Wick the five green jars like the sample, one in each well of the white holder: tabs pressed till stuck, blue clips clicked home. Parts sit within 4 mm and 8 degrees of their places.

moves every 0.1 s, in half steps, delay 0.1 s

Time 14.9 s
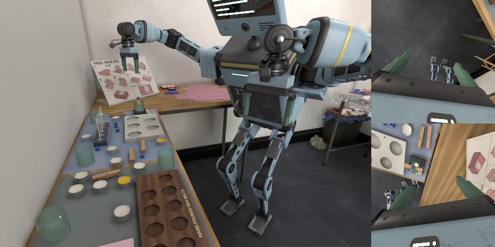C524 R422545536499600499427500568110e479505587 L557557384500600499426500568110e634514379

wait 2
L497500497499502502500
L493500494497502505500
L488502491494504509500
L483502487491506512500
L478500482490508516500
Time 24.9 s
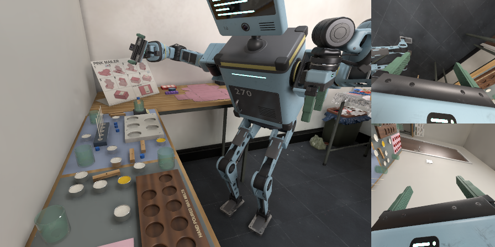C524 R448513484511488401547413516110e483530603 L592554383500600500432500427110e665524383

R601542485509452546500e471536478
R596550488511452544500e472530472
R591554493511454546500
R581560499512454547500
R569562504517456546500e472514464 Le499500502
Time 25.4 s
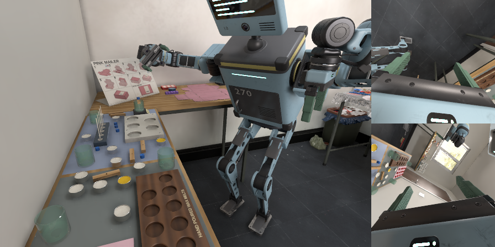C524 R474526481553511416569437535110e475538595 L591554383500600500432500427110e665523383

R556562507517460546500e474506464 Le499500502
R545560510518462548500e472500464
R534560513521464547500e475498462
R521556514521466547500e476492465
R508552517519470544500e480488466
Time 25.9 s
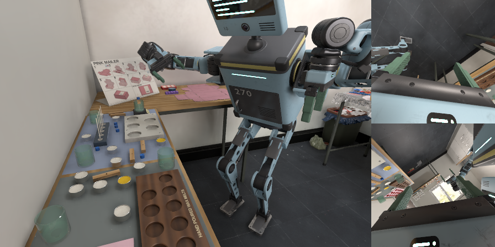C524 R487543484565551444576462553110e469538585 L591554383500600500432500427110e665523383

R499544518519472544500e482486468
R491538518522476543500e482484466
R485532517522478541500e485478469 Le502500501
R479526517520482541500e491476473
R473518518519484538500e492476475
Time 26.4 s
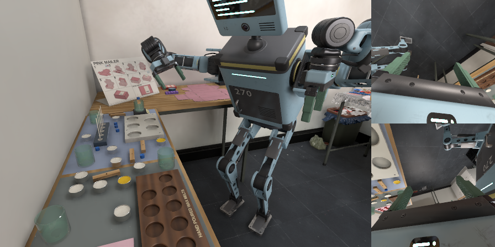C524 R485554489548582470573481565110e465533577 L591554383500600500432500427110e665523383

R471512517519486536500e492478475
R471508515518490534500e494480478
R472504513515492531500e496480482
R472498511514492526500e497480487
R474496512514494524500e498480485
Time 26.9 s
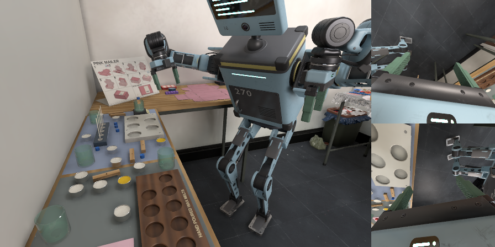C524 R477556493521597488570493571110e464527572 L591554383500600500432500427110e665523383

R477494510513496522500e499482489
R481494509509496519500
R483494508508496517500
R486494507507498514500
R491494504504500509500
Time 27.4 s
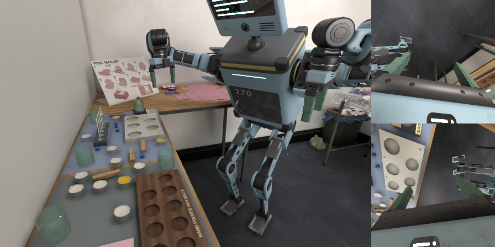C524 R472555495503600498568499573110e464524569 L591554383500600500432500427110e665524383

R493496502503500505500
hold
hold
hold
B503502497
B509506490
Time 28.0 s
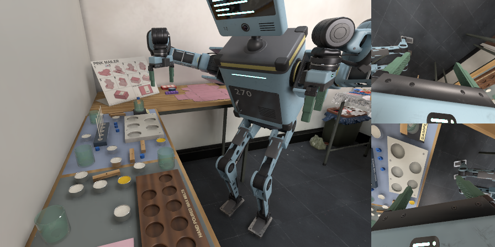C524 R470554496500600500568500573110e464524568 L591554383500600500432499427110e665524382

L501502498 B519511480
B529516470
B538521462
B545525455
B551528449
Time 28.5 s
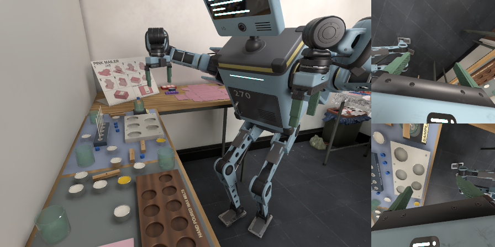C524 R464554493500600500576500565110e466524566 L571554367499600500424499436110e644524358

B556530443
B559531441
B559532440
B558531441
B556530443
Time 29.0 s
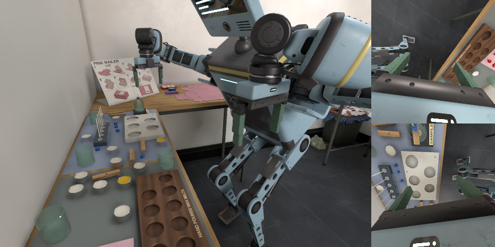C524 R452554490500600500588500548110e469524561 L532554346500600500412500452110e597524319

B551528448
B545525454
B539521460
B531517468
B521512478
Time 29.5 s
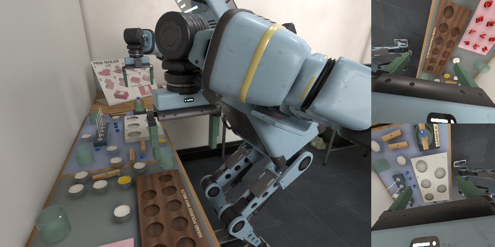C524 R442554490500600500595500532110e471524557 L494554333500600500405500468110e556524297

B511507488
hold
hold
hold
hold
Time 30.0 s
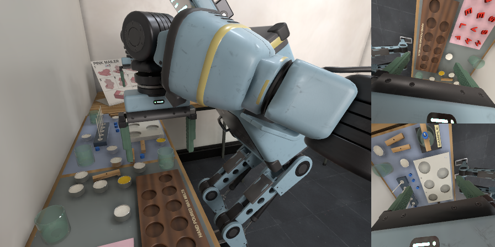C524 R440554490500600500596500529110e471524557 L488554332500600500404500471110e551524295

hold
R476506498500500500460 L519508492
R449512497 L539514485
R425520493 L556522477
R409524492 L565528474
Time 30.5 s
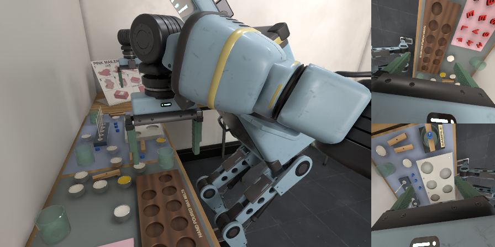C524 R430556489501600500596500529080e467524553 L495557329499600500404499471110e559527293

R399528492e462500457 L564528476
R395532491e461500452 L558524478
R395536491e460504448 L546518481
R395538491e460504442 L533514486
R395542491 L516508494
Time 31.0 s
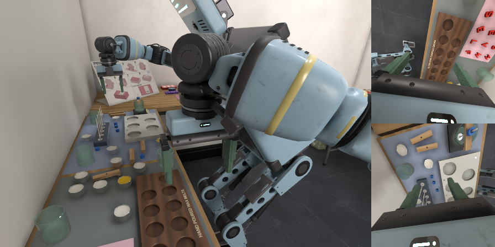C524 R406564487501600500596499529070e456525539 L509563324499600500404499471110e576534293

R401544492
R417548495 L500498500
R437550496
R464542497
R486528498
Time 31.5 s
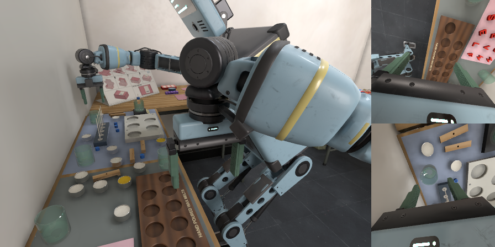C524 R384577485501600500596499529070e449530525 L510563324500600500404500471110e576535293

R498514501
hold
hold
hold
hold
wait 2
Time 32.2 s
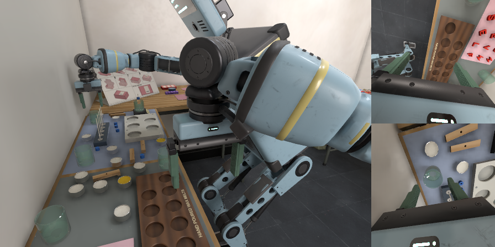C524 R383579485500600500596500529070e449531525 L510563324500600500404500471110e576535293

R501508498
R501520498502500501500
R502534501
R502544501
R499544502
R500536500
